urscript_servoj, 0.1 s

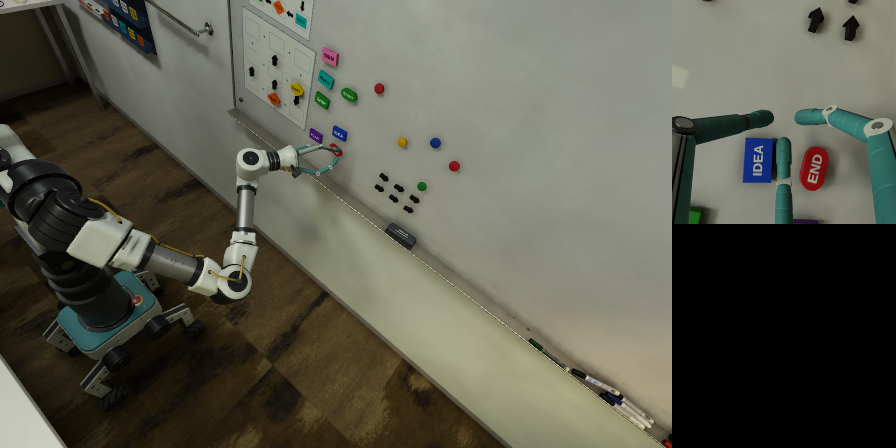R joints 46 47 -43 109 -23 -72 -87, 775 -393 1057, 89 -45 -4, 11 30 -95, 24, tips 0 -18 199, 16 10 200, -16 9 200. Torso joints 254. Base. Camera 22 -830 1819, 55 26 -79, 63 -76 19
servoj([0.8035, 0.8214, -0.7547, 1.9082, -0.3996, -1.2620, -1.5132])
rq_move(220)
set_thumb([0.000, -0.018, 0.199])
set_index([0.016, 0.010, 0.200])
set_middle([-0.016, 0.009, 0.200])
set_torso([0.254])
set_base([0.000, 0.000, 0.0000])

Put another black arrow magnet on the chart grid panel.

servoj([0.8865, 0.9340, -0.8445, 1.7779, -0.3215, -1.2352, -1.8068])
set_base([0.000, 0.000, 0.0001])
